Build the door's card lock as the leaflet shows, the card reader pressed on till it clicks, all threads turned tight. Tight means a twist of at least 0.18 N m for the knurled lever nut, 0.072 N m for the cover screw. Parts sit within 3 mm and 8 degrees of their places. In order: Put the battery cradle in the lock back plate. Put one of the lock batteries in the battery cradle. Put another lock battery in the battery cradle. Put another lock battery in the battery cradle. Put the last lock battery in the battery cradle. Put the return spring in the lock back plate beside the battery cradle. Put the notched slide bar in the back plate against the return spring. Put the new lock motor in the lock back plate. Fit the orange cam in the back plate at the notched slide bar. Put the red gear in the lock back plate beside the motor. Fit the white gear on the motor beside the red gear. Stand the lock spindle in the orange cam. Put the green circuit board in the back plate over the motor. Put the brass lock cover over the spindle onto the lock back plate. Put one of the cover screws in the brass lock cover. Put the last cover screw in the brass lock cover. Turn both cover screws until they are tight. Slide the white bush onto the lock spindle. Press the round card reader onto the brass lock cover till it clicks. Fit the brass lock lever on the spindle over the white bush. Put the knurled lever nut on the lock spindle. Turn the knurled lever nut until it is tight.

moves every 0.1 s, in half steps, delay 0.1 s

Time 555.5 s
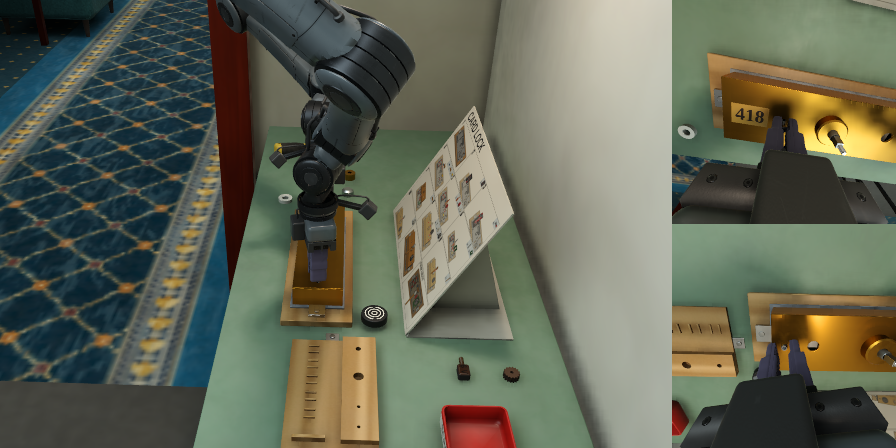C533 R492689506500600500482500598016e506570451 L494690556500600500497500400008e452600622

L498508499
L498512499
L500500500
L498500499
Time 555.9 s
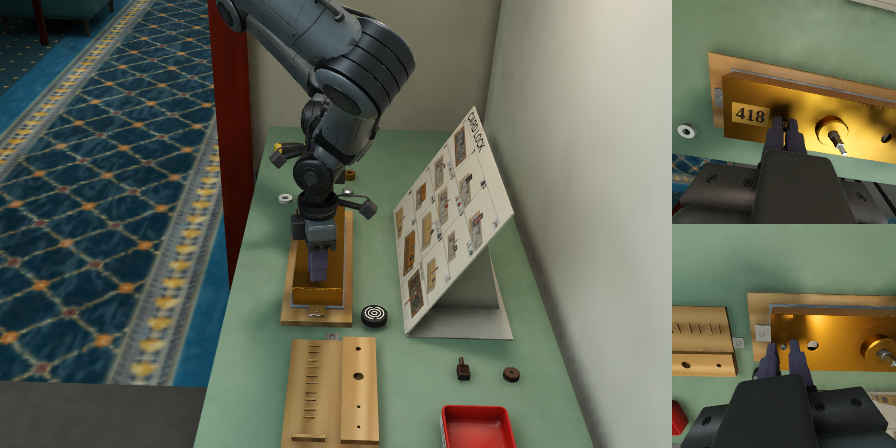C533 R492689507500600500482500598016e506570451 L494690556500600500497500400008e452600622

hold
hold
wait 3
L502502501
L502504501500502500500
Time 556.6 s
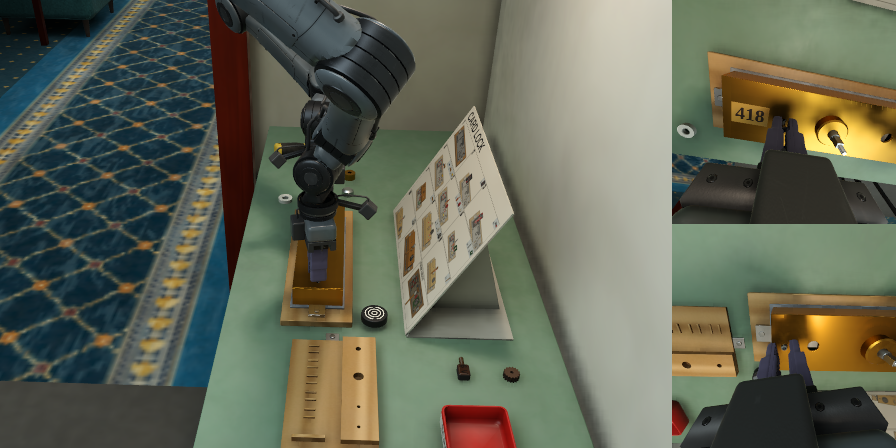C533 R492689506500600500482500598016e506570451 L493690556500600500497500400008e451600622

hold
L499504502
hold
L497504501
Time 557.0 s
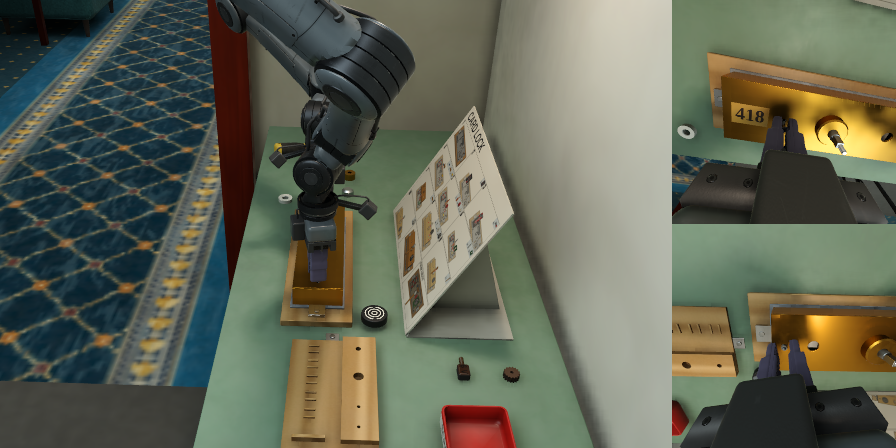C533 R492689506500600500482500598016e506570451 L494690556500600500497500400008e452600622

hold
L498504499
hold
L501504498
hold
L502504501
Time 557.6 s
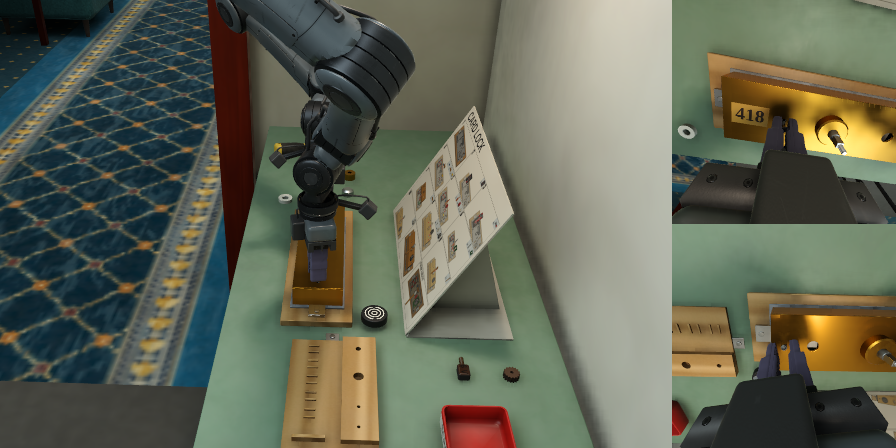C533 R492689507500600500482500598016e506570451 L494690556500600500497500400008e452600621

L500508500
L499512502
L499516502
L498500499
hold
